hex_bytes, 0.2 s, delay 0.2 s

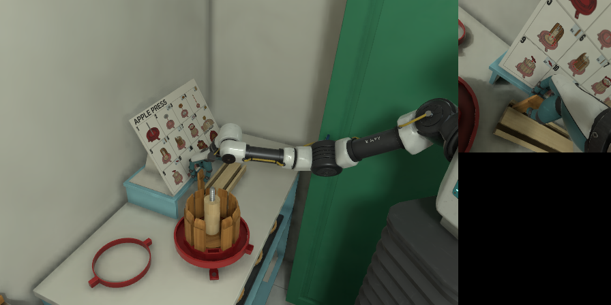R -76 768 1006, 0 100 0, -91 0 42, 19, tips 15 30 125, 24 64 125, 6 65 125, -10 40 66, -21 39 60. Base. Camera 1727, 2 55 84, 100 -3 0

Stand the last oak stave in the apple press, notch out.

800800800800800800EF280181F8008007E28018007E7800800800800800800800800800800
